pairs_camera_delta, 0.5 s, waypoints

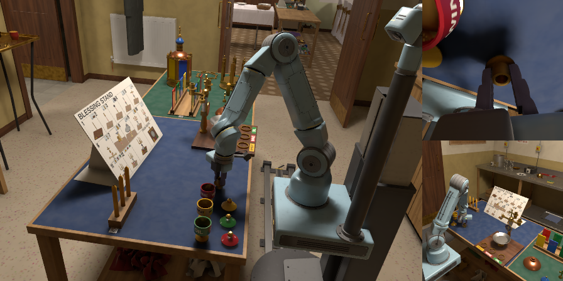R 38 144 1179, -6 88 48, -60 -41 68, 21. Base. Camera 731, 6 -88 -48

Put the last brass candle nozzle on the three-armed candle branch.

position x=-22 y=-170 z=+47 rotation rx=+0.0 ry=+0.3 rz=+0.4 grip=-8 | base forward=+0 left=+0 turn_left=+0.0
